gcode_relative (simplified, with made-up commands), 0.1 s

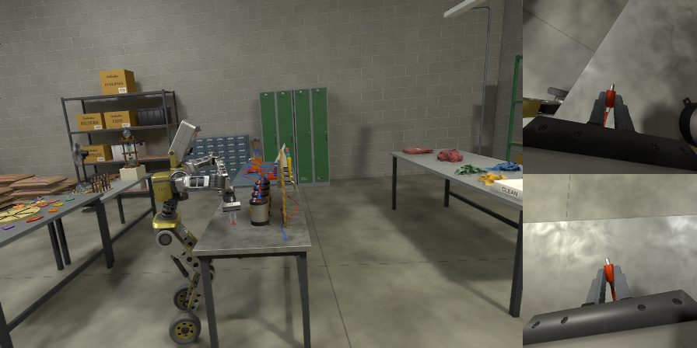R 341 -277 837, -2 -49 -87, -100 4 0, 15. L 341 224 838, -2 50 -87, 100 5 0, 15. Base. Camera 201 -2030 1500, 18 96 -21, 98 -20 -7

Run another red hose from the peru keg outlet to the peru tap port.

T1 G91 G1 X4.7 Y8.0 Z6.7 A-0.1 B0.1 C2.2 S0.3
T2 G91 G1 X4.6 Y6.9 Z6.4 A-0.2 B-0.4 C-1.9 S0.4
